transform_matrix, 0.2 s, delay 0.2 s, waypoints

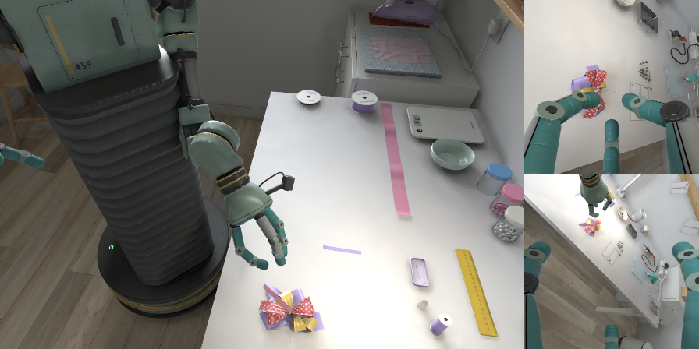R 423 -242 1115, 65 56 -52, 76 -55 35, 142, tips 0 -82 147, 71 41 147, -71 41 147. L 640 86 896, 75 4 -66, 67 -6 74, 31, tips 0 22 147, 21 -12 147, -21 -12 147. Camera 903 -124 1469, -57 40 -72, 58 82 -1
right matrix: 0.090 0.758 0.646 0.423 0.616 -0.552 0.562 -0.242 0.783 0.347 -0.516 1.115; gripper: 0.142; thumb: 0.000 -0.082 0.147; index: 0.071 0.041 0.147; middle: -0.071 0.041 0.147
left matrix: 0.006 0.666 0.746 0.640 0.997 -0.056 0.043 0.086 0.071 0.744 -0.665 0.896; gripper: 0.031; thumb: 0.000 0.022 0.147; index: 0.021 -0.012 0.147; middle: -0.021 -0.012 0.147

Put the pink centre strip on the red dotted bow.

right matrix: 0.086 0.764 0.640 0.423 0.612 -0.547 0.572 -0.241 0.787 0.342 -0.514 1.115
left matrix: -0.307 0.618 0.724 0.642 0.951 0.224 0.212 0.081 -0.031 0.754 -0.657 0.870; gripper: 0.021; thumb: 0.000 0.021 0.146; index: 0.018 -0.011 0.147; middle: -0.018 -0.010 0.146
